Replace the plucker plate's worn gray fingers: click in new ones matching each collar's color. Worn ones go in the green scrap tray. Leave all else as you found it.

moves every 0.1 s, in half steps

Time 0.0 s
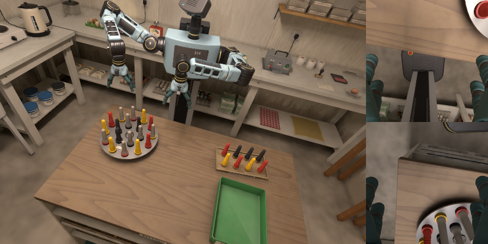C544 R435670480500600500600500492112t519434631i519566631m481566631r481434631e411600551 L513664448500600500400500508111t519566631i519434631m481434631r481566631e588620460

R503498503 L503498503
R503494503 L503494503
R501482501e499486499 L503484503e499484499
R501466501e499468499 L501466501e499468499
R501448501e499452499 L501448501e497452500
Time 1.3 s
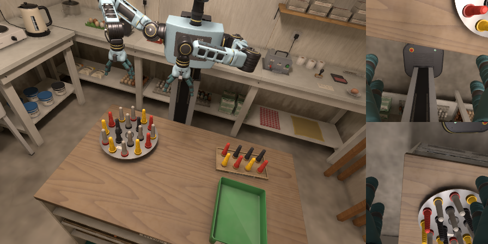C544 R435649480500600500600500492112t519434631i519566631m481566631r481434631e411581552 L513643448500600500400500508111t519566631i519434631m481434631r481566631e588600460

R503452503e498448496 L503452503e500448500
R503466503e497458494 L503466503e501462499
hold
hold
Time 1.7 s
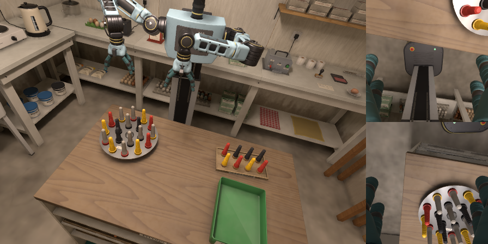C544 R435643480500600500600500492112t519434631i519566631m481566631r481434631e411573551 L513637448500600500400500508111t519566631i519434631m481434631r481566631e588593460

hold
hold
hold
L503498503 B501499497
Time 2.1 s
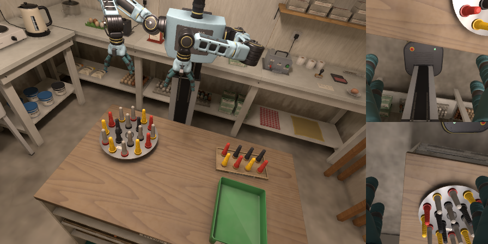C544 R435643480500600500600500492112t519434631i519566631m481566631r481434631e411573551 L513636448500600500400500508111t519566631i519434631m481434631r481566631e588593460

B503497488
B506494475
B509491461
B512488450
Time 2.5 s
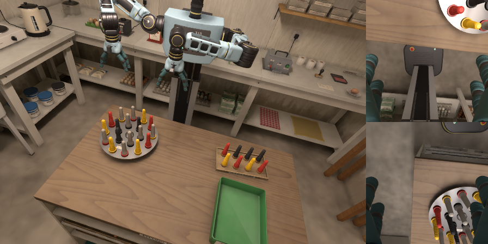C544 R427643486500600500599500483112t519434631i519566631m481566631r481434631e409573557 L502636448500600500401500517111t519566631i519434631m481434631r481566631e579593454

B514485440
B515483432
B516482427
R502498504 B517481424
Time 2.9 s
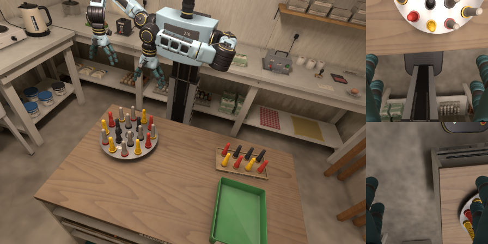C544 R407643503500600500593500463112t519434631i519566631m481566631r481434631e405573576 L473637450500600500407500537111t519566631i519434631m481434631r481566631e552593441

B518481424
B517482426
B516483431
B514485438
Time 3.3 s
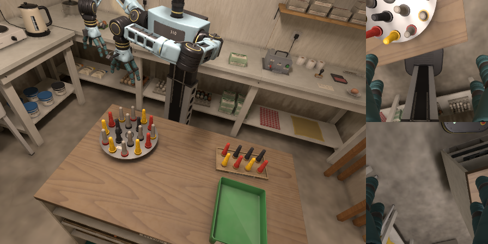C544 R391643524500600500583500444112t519434631i519566631m481566631r481434631e405573596 L444637459500600500417500556111t519566631i519434631m481434631r481566631e519593432

B512487447
B509490458
B507493471
B504496484
